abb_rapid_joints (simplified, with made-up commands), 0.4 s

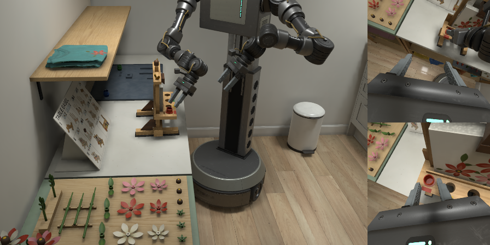R joints 46 0 -68 77 -17 -93 -82, 616 -2 946, 63 -25 -73, -35 -94 2, 40. L joints 58 51 -55 120 -68 -23 -80, 536 220 1074, 46 -43 -78, -67 -74 1, 82. Torso joints 870. Base. Camera 1839 905 1734, -71 -49 -51, -57 82 1
T_ROB_R: MoveAbsJ [46.2,-0.4,-67.8,76.9,-16.5,-92.7,-81.8], v10, fine, tool0;
T_ROB_R: g_MoveTo 40.0;
T_ROB_L: MoveAbsJ [57.6,51.2,-54.6,120.3,-68.5,-23.4,-79.9], v10, fine, tool0;
T_ROB_L: g_MoveTo 82.0;
Set_torso [869.8];
Set_base [0.0,0.0,0.0];

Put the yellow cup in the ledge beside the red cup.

T_ROB_R: MoveAbsJ [46.2,-0.5,-67.6,77.1,-16.6,-93.2,-81.9], v10, fine, tool0;
